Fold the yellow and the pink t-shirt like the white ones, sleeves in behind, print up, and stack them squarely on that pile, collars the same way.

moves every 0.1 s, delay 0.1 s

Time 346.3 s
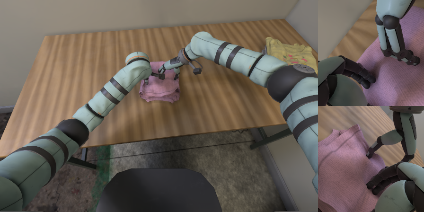C560 R512627360497600501401497510044t512511605i518567606m503568605e579567303 L486627360500600503503503400044t513488605i517432606m503432605e435602284 E500552

B491495502
Li500501499m500501500 B491496502
Li500501500 B491496503
B492495503
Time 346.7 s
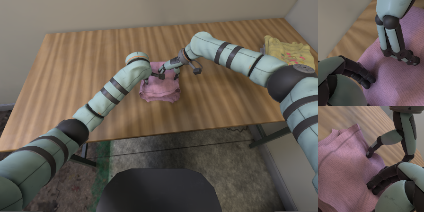C560 R512627360497600501401497510043t512512605i518567606m503568605e579567303 L486627360500600503503503400044t513489604i517432605m503432605e435602283 E500552

Rt501499500 B492496502
B493497502
Ri500500499 B494497502
B494497502
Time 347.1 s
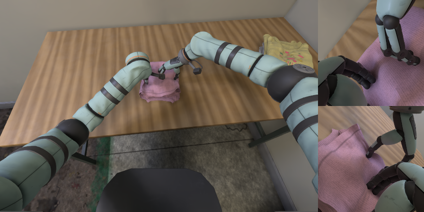C560 R512627360497600501401497510044t512511605i518567606m503568605e579568303 L486627360500600503503503400044t513489604i517433605m503433605e435602284 E500552

B495497501
Rt501500500i500501500 B497498501
Li501501500m501500500 B498499501
Lt500502500
